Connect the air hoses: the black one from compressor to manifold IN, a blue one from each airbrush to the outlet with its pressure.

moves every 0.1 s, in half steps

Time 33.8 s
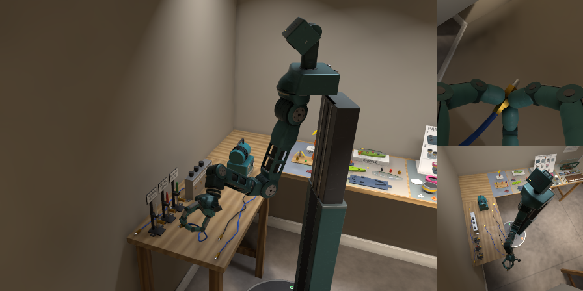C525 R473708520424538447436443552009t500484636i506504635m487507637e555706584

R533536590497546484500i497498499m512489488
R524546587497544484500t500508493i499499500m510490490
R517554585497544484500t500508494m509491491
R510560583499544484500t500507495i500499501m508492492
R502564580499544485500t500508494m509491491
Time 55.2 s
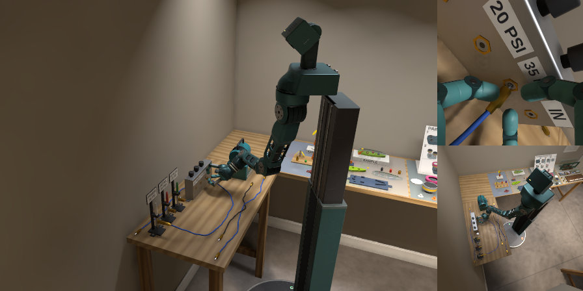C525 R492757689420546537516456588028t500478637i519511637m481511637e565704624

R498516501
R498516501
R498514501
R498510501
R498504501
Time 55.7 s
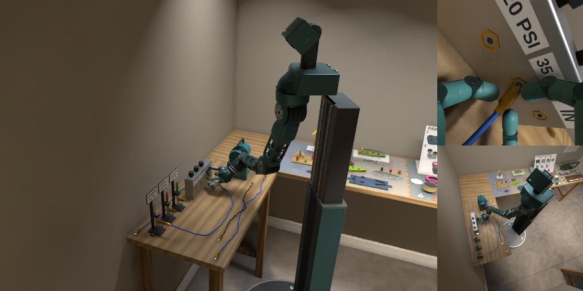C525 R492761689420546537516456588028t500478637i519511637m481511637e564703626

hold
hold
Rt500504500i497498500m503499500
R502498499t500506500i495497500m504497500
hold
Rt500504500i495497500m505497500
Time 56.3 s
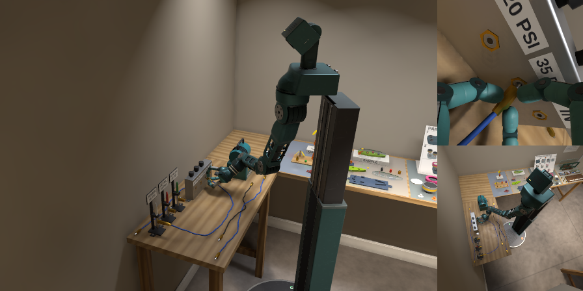C525 R492761689420546537516456588018t500483637i515509637m485509637e564703626

Rt500499500i495497500m505497500
Ri495497500m505497500
Rt500498499i495497499m500500499
Rt500502498i498499498m502499498
R500498500498500494500t500507497i496497496m506497496
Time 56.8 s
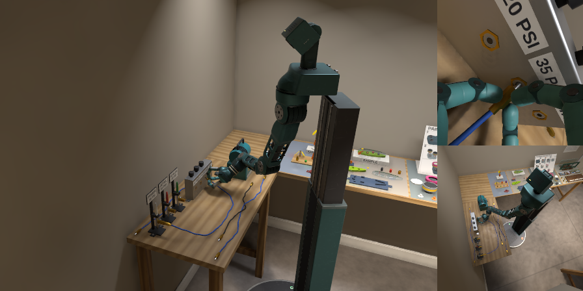C525 R492761689420547537515456588011t500482636i509505636m488507636e564703626

R498496501496500489500t500508496i494496494m508495494
R498494501492500484500
R498494501492500482500t500505497i498499499m508496495
R498494501492500482500i501501502m506496496
R496494501492500482500
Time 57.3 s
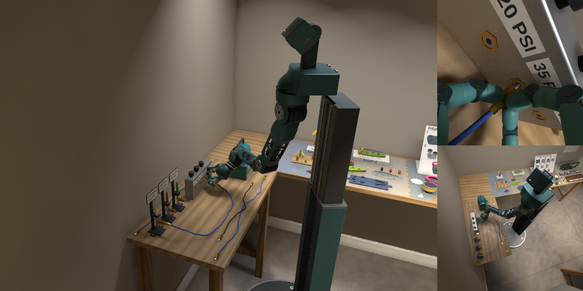C525 R492760689428561534509460591008t500483637i504503632m488507637e562702627

hold
R498498501499500496500i499500500m508496495
Rt500506497i498499499m509495494
Rt500507496i498499498m509495493
hold
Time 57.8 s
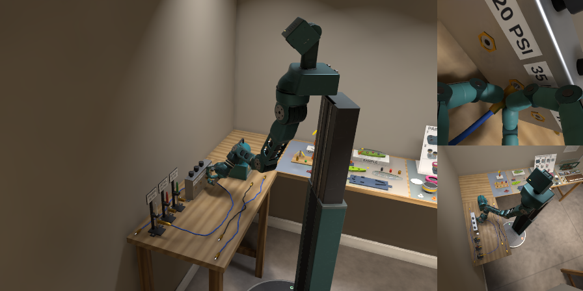C525 R491759689430564533508461592007t500483637i504502632m488507637e561701629

Ri499500500m509495493
Rt500505497i501501501m507496495
Ri502501502
Ri501501501
Ri501501501
hold
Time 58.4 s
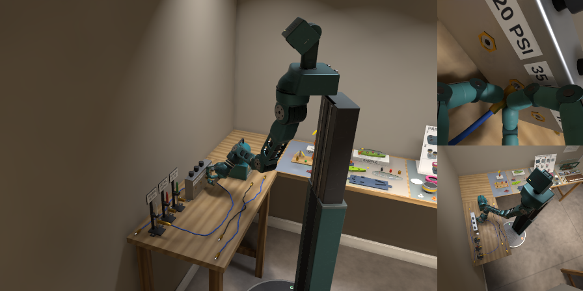C525 R492759689430564533508461592008t500483637i505503633m488507637e561701629

hold
R498496501
R496494501
R496492501
R496494501
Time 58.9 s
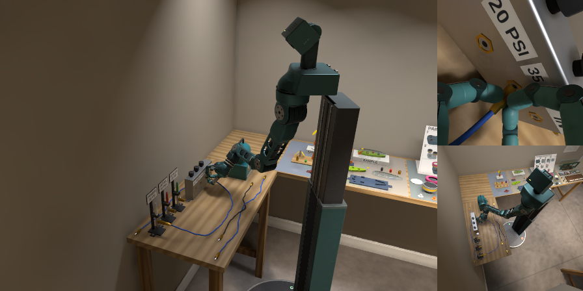C525 R491758690430564533508461592008t500483637i505503633m488507637e561701629

hold
R498498501
Rt500506496i499499499m508495494
Rt500507496i498499498m509495493
hold
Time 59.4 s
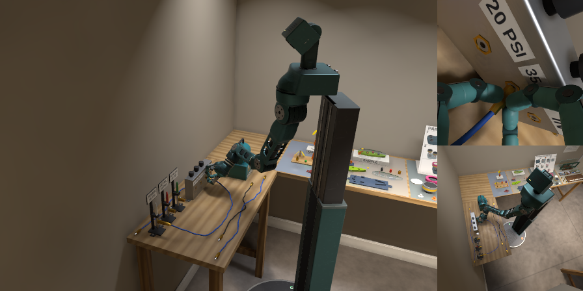C525 R491758690430564533508461592007t500483637i504502632m488507637e561701629

R500500500m510494493
Rt500504497i502501502m507496495
R500500500
hold
Rt500507496i498499499m510495493
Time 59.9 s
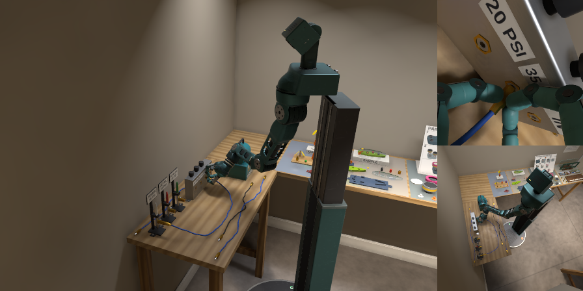C525 R491758690430564533508461592007t500483637i504502632m488507637e561701629

R498500501t500513492i492495493m516491487
R496500501t500519486i486492485m523487478
R492500503t500518487i489494489m522488479
R489500504t500515489i498499499m519489483
R484500503t500518486i501501504m520489482
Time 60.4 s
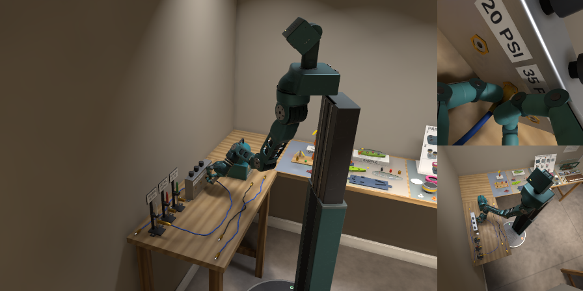C525 R490758691430564533508461592008t500482639i492496621m491505633e560701630

R479500505t500521483i499500502m521488481
R477502506t500523480i497498500m521488480
R475502509t500524477i496497499m522487478
R475502513t500524476i497498501m522487476
R476506517t500520485i495497503m525485473
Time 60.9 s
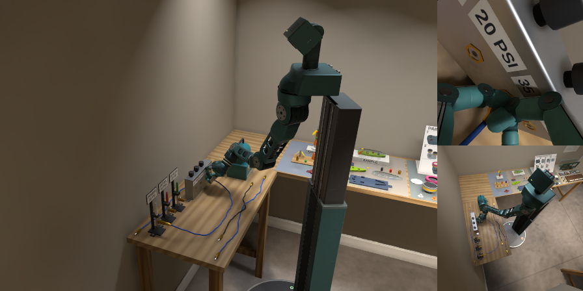C525 R488757691429562533508460591003t500492632i486492616m496502632e558699631

R474506517
R476506515t500521483i496498501m526485470
Rt500521483i498499502m526485471
R477508512t500519485i501500504m524486475
Rt500517487i503501506m522487478
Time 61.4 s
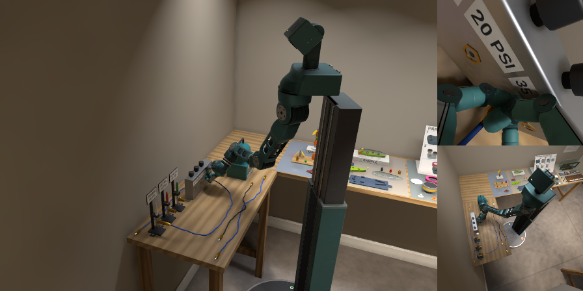C525 R487757691429563533508461592004t500493635i483490617m496502635e558699632

Rt500515489i505503508m520489482
R476508515t500513491i507504510m517490485
R472508516t500511493i509505511m515492488
R466508518t500508495i511506513m512493492
R464508519t500506497i513508515m508495495
R462508519t500503499i516509517m505497498
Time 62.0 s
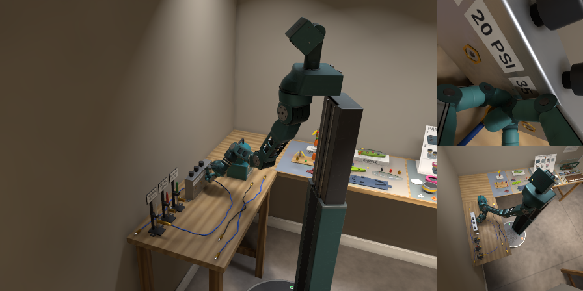C525 R487757691429563533508461592004t500493635i483490618m496502635e558699632

hold
R487510506499500498500m505497498
hold
hold
Ri512507513
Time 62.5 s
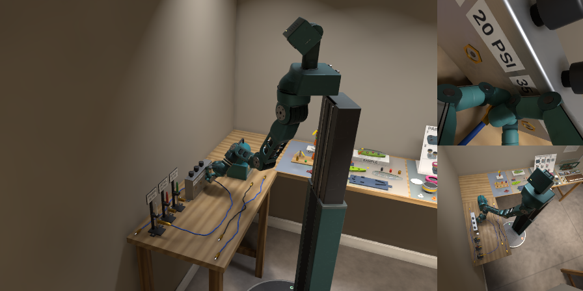C525 R488757691428561533509461591003t500492636i487493621m495503637e559700631

hold
hold
R486512507
hold
R487512506
R489512506
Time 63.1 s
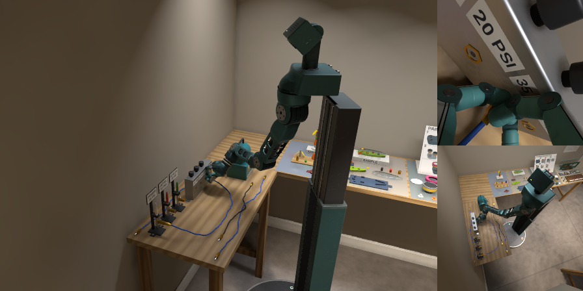C525 R488757691428561533508460591002t500492637i487493622m495503637e559700631

hold
R491512505
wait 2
R487506506
R486502509t500498499i518511514m499500498
R486498509499500498500t500491500i527515514m491505499
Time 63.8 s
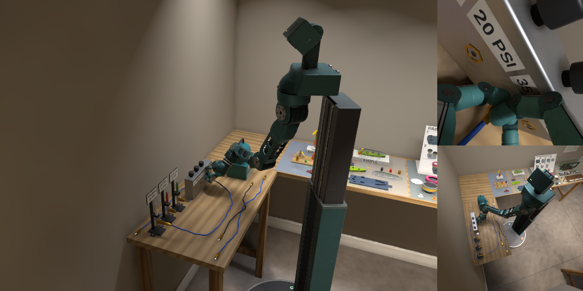C525 R488757691429562533508461592003t500490637i489494623m494503637e559700631

R490492508501500502500t500487501i531518514m486508500
R497492503505498509500t500490501i530517513
R503492503509498514500t500495500i529517512m493504500
R507496502508498518500t500499499i529517512m497501500
R507500502509498520500i526515509
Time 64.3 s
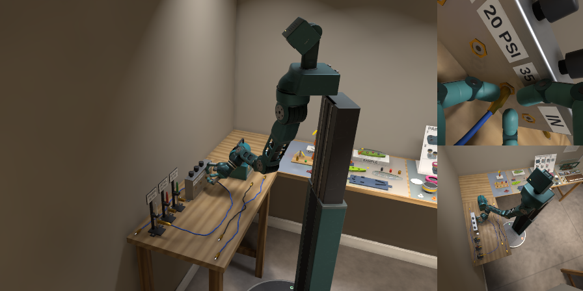C525 R491756690421550535512457590027t500479637i518511634m481511636e563702627

R501508502508498516500i521512507
R497514503506498511500
R493516505i507504503
R493516505i502501502
R493518505i497498502
